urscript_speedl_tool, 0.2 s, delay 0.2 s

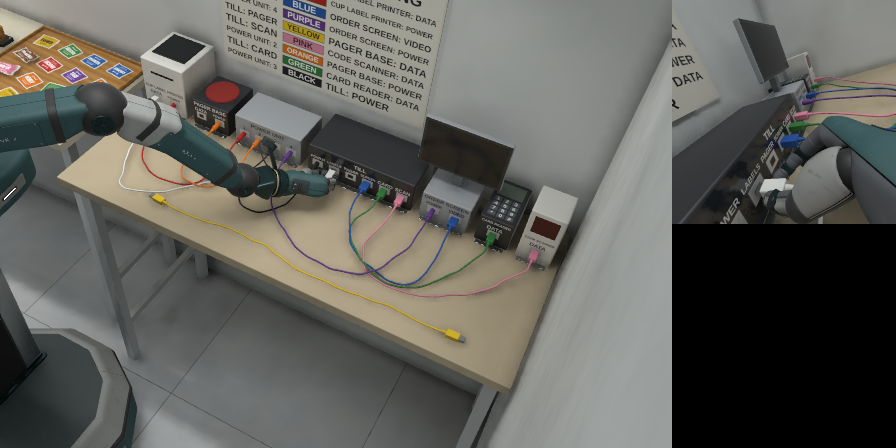R 57 1149 1199, 46 45 77, 87 -3 -50, 4, tips 14 33 124, 16 60 126, 7 45 64. Base. Camera 2039, 5 74 67, 100 -6 0

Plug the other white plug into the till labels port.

speedl(in_tool([0.007, -0.006, 0.002, 0.07, -0.04, 0.18]), a=5)
rq_move(255)
set_thumb([0.012, 0.089, -0.051])
set_index([0.020, -0.082, -0.059])
set_middle([0.000, 0.000, 0.000])
set_base([0.000, 0.000, 0.00])
